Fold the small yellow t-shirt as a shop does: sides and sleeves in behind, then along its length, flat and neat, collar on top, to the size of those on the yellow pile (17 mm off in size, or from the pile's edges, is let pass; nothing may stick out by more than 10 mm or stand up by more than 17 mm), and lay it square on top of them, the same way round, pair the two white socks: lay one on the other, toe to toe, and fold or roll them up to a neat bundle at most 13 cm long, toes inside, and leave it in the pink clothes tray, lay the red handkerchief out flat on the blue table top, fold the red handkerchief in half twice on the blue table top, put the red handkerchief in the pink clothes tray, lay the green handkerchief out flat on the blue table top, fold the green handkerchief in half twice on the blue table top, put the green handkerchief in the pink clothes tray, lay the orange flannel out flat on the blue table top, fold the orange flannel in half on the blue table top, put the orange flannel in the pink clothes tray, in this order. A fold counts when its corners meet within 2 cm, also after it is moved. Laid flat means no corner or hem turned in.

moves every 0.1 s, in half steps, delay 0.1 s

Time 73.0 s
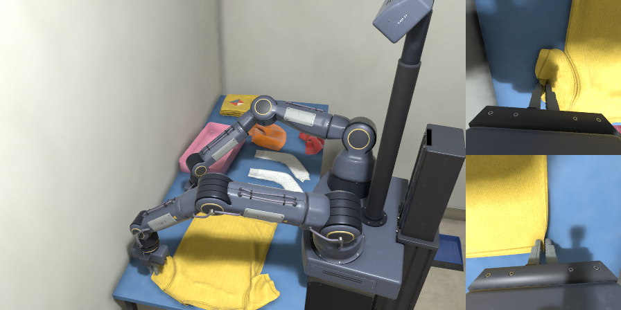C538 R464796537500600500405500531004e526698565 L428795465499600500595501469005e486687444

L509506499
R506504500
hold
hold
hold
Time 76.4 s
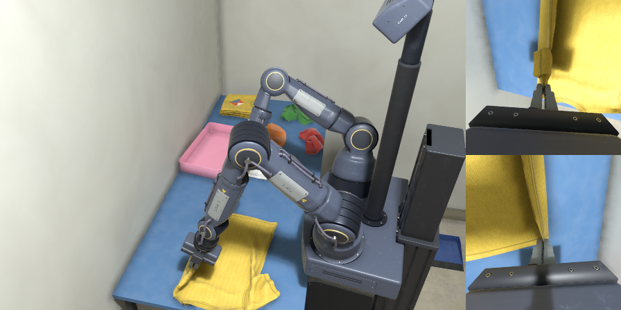C538 R481785532463592512412461528003e533667559 L464775454464592512588538473004e508646442

R516508497504500512500 L530518491502500511500
R515510499504500512500 L528520493502500513500
R514508496504500514500 L525522494504500514500
R512510496504500514500 L523524493504500514500
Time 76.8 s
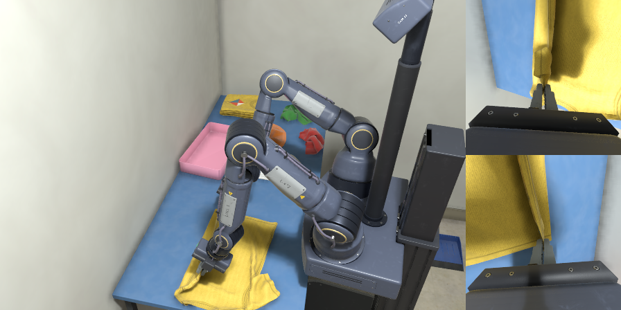C538 R484787531455588515416453526003e532669558 L470780452456588514584547474004e504651449

R509510497504500514500 L522528492504500512500
R509512499502500511500 L518530496503500509500
R507512498502500507500 L514530496502500507500
R507512498501500504500 L511532498501500504500e472544503
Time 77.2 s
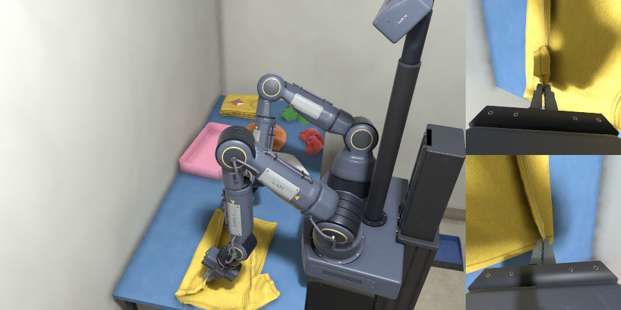C538 R486790531448584516420445525003e530674559 L473786451449584517580554475004e498660453

R504512499 L509530499501500504500e475540500
R504510499501500503500 L507524498501500503500e482534504
R502506501 L504516499
R502502501 L502506501
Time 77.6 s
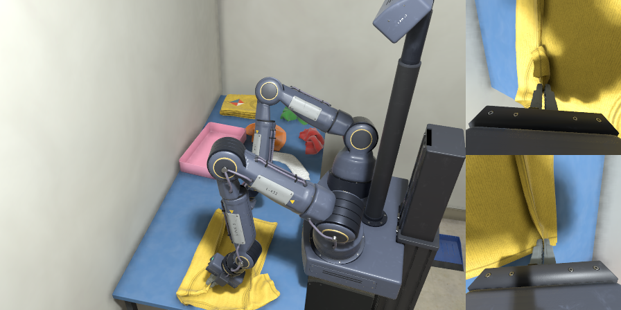C538 R487792530446583517421444524003e529677559 L475792450447583517579556475004e494667454

hold
hold
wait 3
L501500498
hold
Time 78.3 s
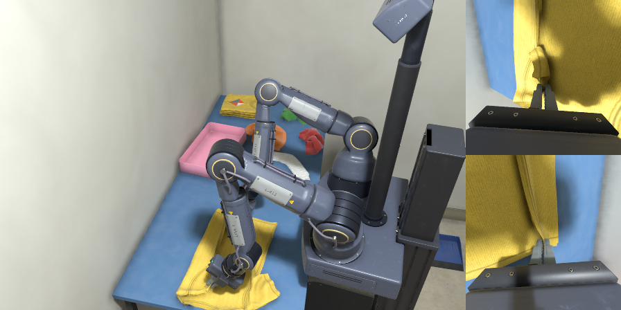C538 R487793530446583517421444524003e529677559 L475792450447583517579556475004e494668454

hold
hold
R502498501499500502523 L502498501500500500521
R502496501
hold
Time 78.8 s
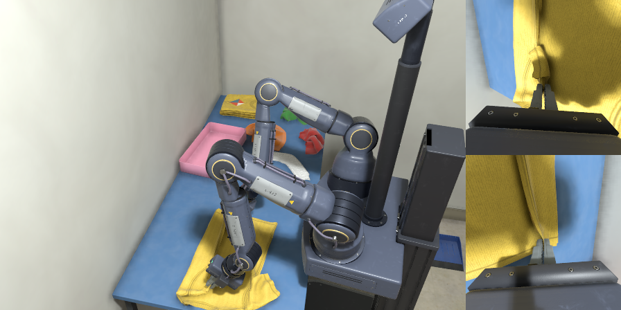C538 R487793530446582517421443525003e529677560 L475792450447583517579556475004e494668454

hold
hold
L503500499
hold
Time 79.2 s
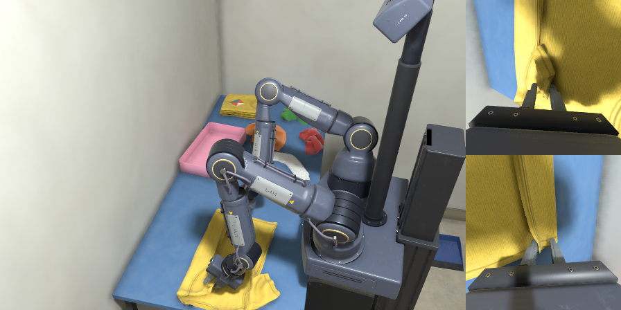C538 R487792530446582517422443525026e529677560 L474792450447583517579556475025e494667454

hold
R509490497 L509490497
R516478495500500500504 L518478496500500500504
R524462491 L525462494
R530454491499500497507 L530454493500500500507
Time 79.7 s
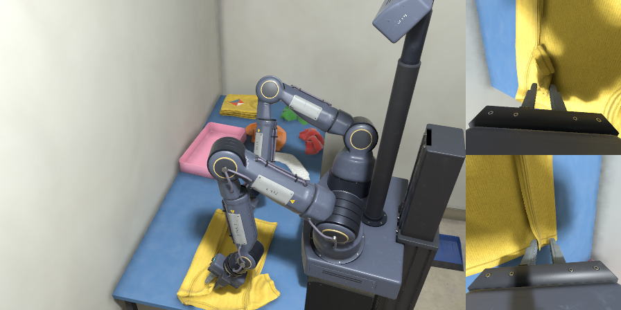C538 R490787529446582517421443525029e531673559 L478787449447583517579556475026e496663452

R537450491498500489500 L530450491497500491500
R541450491495500477503 L530448493492498478503
R543450491493498472500 L529448495491498472500
R543452491491498470503 L529452495491498470503
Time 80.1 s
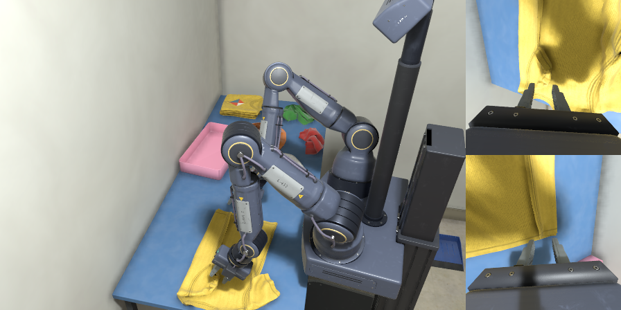C538 R498778527457589514414455526036e538659559 L484777448458590513586544474035e508647448

R541450493489498469500 L527452496491498470500
R539450492489498469503 L526450498491498470503
R540454494491498470500 L523452501491498470500
R540456494491498470500 L523454501491498470503
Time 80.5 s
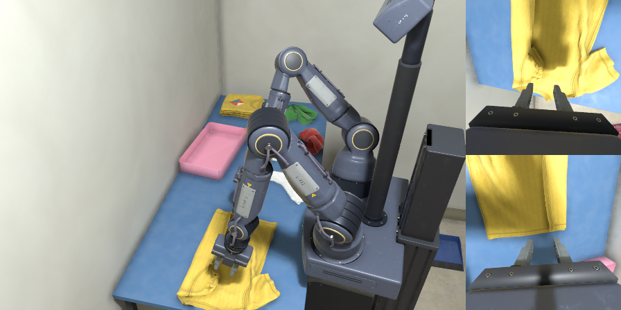C538 R506767526478597507407477527042e548649562 L488767447478597507593523473041e522635436

R537458498491498472500 L520458503491498472500
R532462498492498474503 L518464504492498474500
R525472500494500479500 L513472504494498479500
R517480499497500484500 L509480503497500484500
